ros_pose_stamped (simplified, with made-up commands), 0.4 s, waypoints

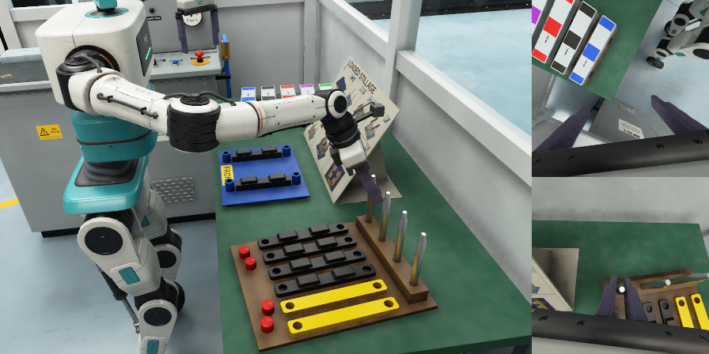R 659 -332 936, 45 -7 -89, -14 -99 0, 15. L 260 501 1072, 0 0 -100, -81 -59 0, 128. Base. Camera 336 -1135 1539, 7 84 -55, 99 -11 -4
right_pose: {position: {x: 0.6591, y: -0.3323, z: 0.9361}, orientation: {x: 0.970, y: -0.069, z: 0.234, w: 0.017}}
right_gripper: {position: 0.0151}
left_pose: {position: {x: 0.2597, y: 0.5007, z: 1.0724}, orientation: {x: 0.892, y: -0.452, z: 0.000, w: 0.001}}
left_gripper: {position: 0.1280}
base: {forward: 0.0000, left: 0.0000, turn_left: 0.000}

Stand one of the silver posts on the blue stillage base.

right_pose: {position: {x: 0.6590, y: -0.3323, z: 0.9786}, orientation: {x: 0.970, y: -0.069, z: 0.234, w: 0.017}}
right_gripper: {position: 0.0000}
